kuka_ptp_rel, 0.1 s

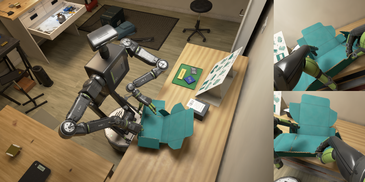R joints -61 101 26 136 20 -31 106, 367 -222 921, 4 45 -89, 100 -4 2, 0, tips 13 40 123, 22 49 124, 6 54 126, -10 43 56, -22 42 51. L joints 71 4 -106 122 7 -104 123, 371 -99 938, 35 -29 -89, -94 -8 -34, 96, tips 35 33 112, 22 -114 121, 4 -93 125, -10 -38 58, -22 -38 54. Torso joints 452. Base. Camera 751 -705 2138, -36 49 -79, 87 47 -11

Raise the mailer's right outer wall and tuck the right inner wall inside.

R: GRIP(0.4)
L: PTP_REL {A1 0.09, A2 0.57, A3 0.07, A4 -0.50, A5 -0.09, A6 1.06, A7 -0.20}
L: GRIP(95.8)
